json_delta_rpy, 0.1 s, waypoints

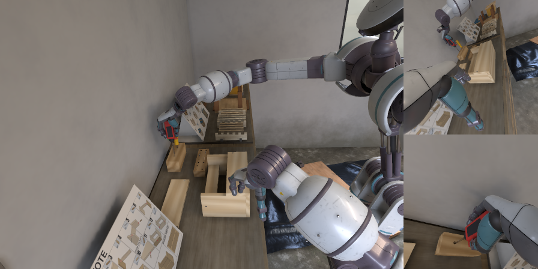R 901 -211 1044, 3 -7 -100, 95 -32 5, 33, tips 3 28 150, 31 77 153, 8 88 155. L 509 307 1084, 0 0 -100, -53 85 0, 115, tips 21 10 153, 30 -125 155, 6 -126 155. Base. Camera 536 945 1704, 14 -86 -49, -99 -11 -9

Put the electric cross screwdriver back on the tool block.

{"right": {"position": {"x": 3.5, "y": 0.0, "z": -5.6}, "rotation": {"roll": 0.1, "pitch": 0.2, "yaw": 0.1}, "grip": 0.16, "thumb": {"thumb_x": 11.4, "thumb_y": 39.1, "thumb_z": -11.2}, "index": {"index_x": -1.8, "index_y": -19.8, "index_z": -7.5}, "middle": {"middle_x": -1.3, "middle_y": -16.9, "middle_z": -6.0}}, "left": {"position": {"x": -0.1, "y": -0.3, "z": 0.5}, "rotation": {"roll": 0.1, "pitch": 0.0, "yaw": 0.2}, "thumb": {"thumb_x": 0.1, "thumb_y": 0.8, "thumb_z": 0.1}, "middle": {"middle_x": 0.0, "middle_y": -0.2, "middle_z": -0.1}}, "base": {"forward": -0.4, "left": 0.7, "turn_left": 0.0}}
